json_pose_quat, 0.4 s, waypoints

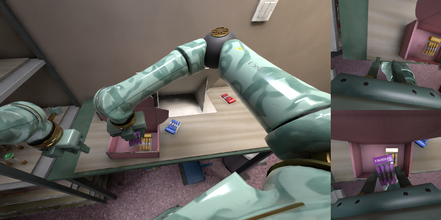R 419 -40 134, 13 -8 -99, -23 -97 5, 51. L 455 149 125, 9 -14 -99, -43 -90 9, 32. Base. Head -27 47. Camera 150 -36 541, 60 -31 -73, -45 -89 0
{"right": {"position": [0.419, -0.040, 0.134], "rotation": [0.033, 0.991, -0.111, 0.069], "gripper": 0.051}, "left": {"position": [0.455, 0.149, 0.125], "rotation": [0.058, 0.972, -0.218, 0.058], "gripper": 0.032}, "base": [0.000, 0.000, 0.000], "head": [-0.468, 0.825]}

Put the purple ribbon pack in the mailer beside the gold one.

{"right": {"position": [0.454, 0.000, 0.115], "rotation": [0.035, 0.967, -0.214, 0.137], "gripper": 0.050}, "left": {"rotation": [0.058, 0.972, -0.218, 0.059]}, "head": [-0.466, 0.824]}
